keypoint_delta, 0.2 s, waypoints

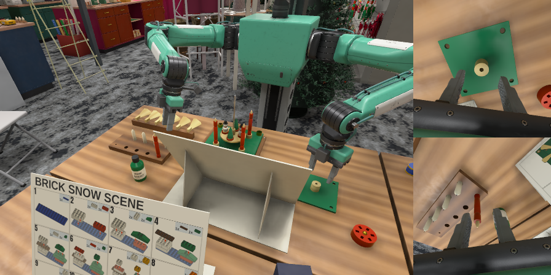R -156 442 718, -22 97 -12, 48 0 -88, 36. L 351 527 536, 0 100 0, 60 0 -80, 54. Base. Camera 606, -2 57 82, 100 3 0

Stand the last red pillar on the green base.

R468505502499500493506500497 L500500500 B500500500
